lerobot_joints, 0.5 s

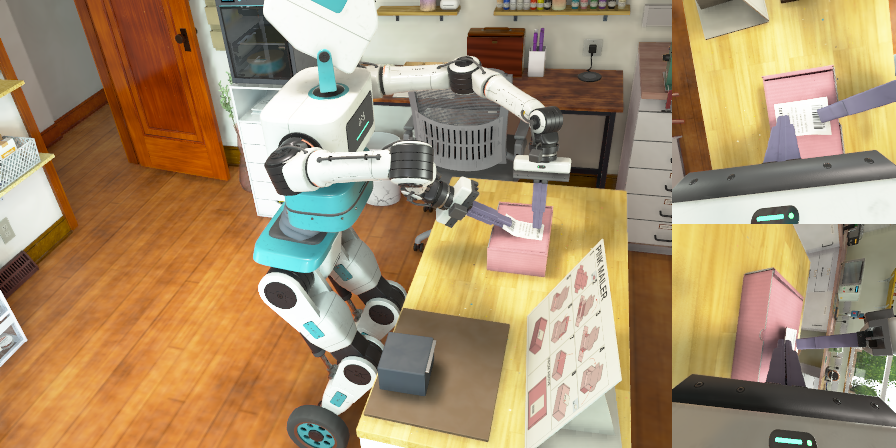R joints 106 12 -131 123 -162 72 45, 507 -1 873, 82 25 -51, 53 0 85, 0. L joints 95 9 -100 55 -71 75 -46, 584 6 878, 1 -24 -97, -100 0 -1, 0. Torso joints 303. Base. Camera 641 -1372 1846, -33 75 -57, 94 33 -11
{"right_j1.pos": 105.9, "right_j2.pos": 11.9, "right_j3.pos": -130.8, "right_j4.pos": 123.3, "right_j5.pos": -162.1, "right_j6.pos": 71.9, "right_j7.pos": 44.9, "right_grip.pos": 0, "left_j1.pos": 95.0, "left_j2.pos": 8.7, "left_j3.pos": -100.0, "left_j4.pos": 55.2, "left_j5.pos": -71.1, "left_j6.pos": 75.0, "left_j7.pos": -46.2, "left_grip.pos": 0, "t1.pos": 302.7, "forward.pos": 0.0, "left.pos": 0.0, "turn_left.pos": 0.0}

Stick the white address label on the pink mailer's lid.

{"right_j1.pos": 105.9, "right_j2.pos": 11.9, "right_j3.pos": -130.9, "right_j4.pos": 123.2, "right_j5.pos": -162.0, "right_j6.pos": 71.7, "right_j7.pos": 44.9, "right_grip.pos": 0, "left_j1.pos": 93.2, "left_j2.pos": 8.4, "left_j3.pos": -100.4, "left_j4.pos": 54.8, "left_j5.pos": -71.9, "left_j6.pos": 73.4, "left_j7.pos": -46.9, "left_grip.pos": 0, "t1.pos": 302.5, "forward.pos": -0.1, "left.pos": 0.0, "turn_left.pos": 0.0}
